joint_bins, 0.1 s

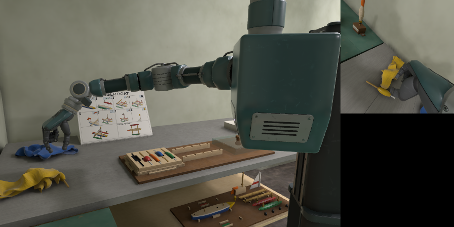R joints 85 36 -95 59 112 -49 -37, 702 -157 132, -1 0 -100, 64 77 0, 17, tips 15 24 125, 15 69 125, 6 43 74, -10 40 66, -21 39 59. Torso joints 708. Base. Camera 153 559 422, 18 -96 -20, -98 -19 1

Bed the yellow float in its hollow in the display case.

123 123 130 114 134 128 116 45 128 128 128 128 128 128 128 128 128 128 128 128 128 128 128 129 128 128 128
